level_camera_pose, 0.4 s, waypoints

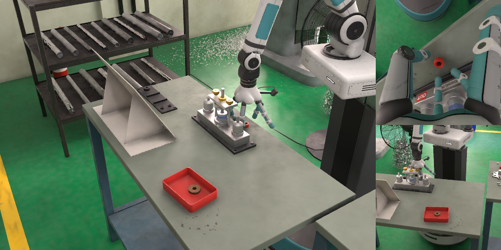R 205 822 1331, 1 100 0, -86 1 -51, 62, tips 0 -39 146, 110 -35 132, 23 31 146, -23 31 147, -113 -37 129. Base. Camera 857, -2 54 84, 100 3 0
R551705583501600500414501449062t500500500i500500500m500500500r500500500l500500500 B500500500

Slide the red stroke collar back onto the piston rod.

R551710582500600500414500449033t500516500i502499497m490487500r510487500
